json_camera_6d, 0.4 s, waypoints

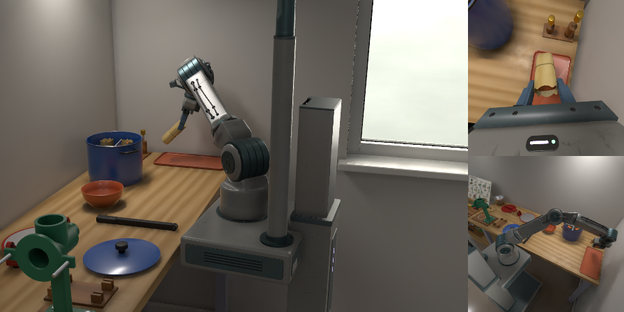R -210 -124 2249, -37 86 34, -2 -38 93, 45. Base. Camera 1590, 1 -95 -31
{"arm": {"position": [-0.210, -0.124, 2.249], "rotation": [-0.929, -0.337, -0.155, -0.019, -0.376, 0.927], "gripper": 0.045}, "base": [0.000, 0.000, 0.000]}

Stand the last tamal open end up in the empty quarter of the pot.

{"arm": {"position": [-0.247, -0.162, 2.202], "rotation": [-0.780, -0.151, -0.608, -0.490, -0.457, 0.742], "gripper": 0.035}, "base": [0.000, 0.000, 0.000]}
